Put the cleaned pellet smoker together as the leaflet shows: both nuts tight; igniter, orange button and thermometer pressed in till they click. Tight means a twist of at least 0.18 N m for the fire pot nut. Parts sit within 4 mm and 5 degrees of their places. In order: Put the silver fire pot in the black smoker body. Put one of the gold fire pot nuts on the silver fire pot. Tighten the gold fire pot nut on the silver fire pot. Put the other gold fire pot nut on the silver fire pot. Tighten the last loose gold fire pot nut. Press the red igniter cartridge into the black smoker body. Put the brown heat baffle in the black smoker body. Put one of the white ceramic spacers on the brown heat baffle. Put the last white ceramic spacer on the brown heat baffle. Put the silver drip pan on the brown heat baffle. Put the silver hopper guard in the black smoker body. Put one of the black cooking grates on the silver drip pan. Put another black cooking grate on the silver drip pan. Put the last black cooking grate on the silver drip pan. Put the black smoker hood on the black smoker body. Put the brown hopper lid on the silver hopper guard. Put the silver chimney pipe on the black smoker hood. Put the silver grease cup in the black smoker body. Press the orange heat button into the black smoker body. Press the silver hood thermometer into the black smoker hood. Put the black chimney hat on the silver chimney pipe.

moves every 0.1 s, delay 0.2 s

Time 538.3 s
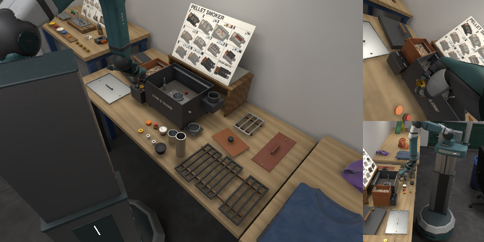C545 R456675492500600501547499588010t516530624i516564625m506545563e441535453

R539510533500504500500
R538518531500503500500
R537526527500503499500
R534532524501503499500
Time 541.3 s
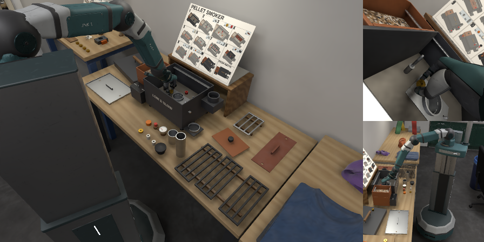C545 R488706517500600501555499583010t515530624i516564625m506545563e450579453

R500502500t501507498i501494498
Rt500500501i501500500
Rt500498500i501502500
R500501500t500496500i500504500
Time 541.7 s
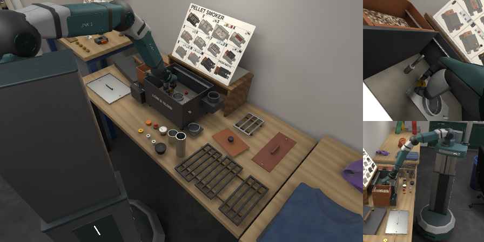C545 R488707517500600501555499583011t516529624i516565625m506545563e450579453

R500500500499500500500t500496499i500504500
R501499500t500497500
Rt500497500m500499505
Ri500502501m500500506
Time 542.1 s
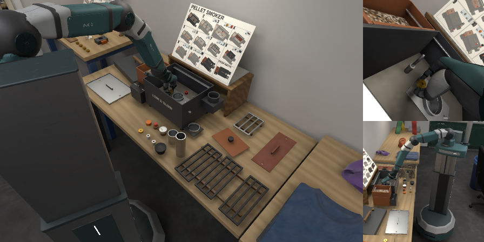C545 R488707517500600500555500583017t515525624i516569625m506545563e450579453

Rt500498500i499502500m500500506
Ri499501500m500500506
R499500501m500499505
R494499504500499500500
